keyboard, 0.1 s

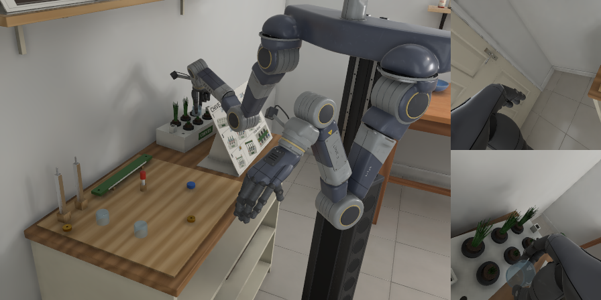R -89 660 1718, 0 100 -1, 8 1 100, 36, tips 16 21 124, 24 72 125, 7 71 125, -10 41 58, -22 41 52. L 103 510 764, 0 100 0, 81 0 59, 96, tips 15 12 123, 21 -106 124, 4 -106 125, -13 -107 122, -28 -104 102. Base. Camera 835, 2 45 89, 100 -5 0

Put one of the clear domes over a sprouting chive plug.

R> d7 r1 w23 q1 x15
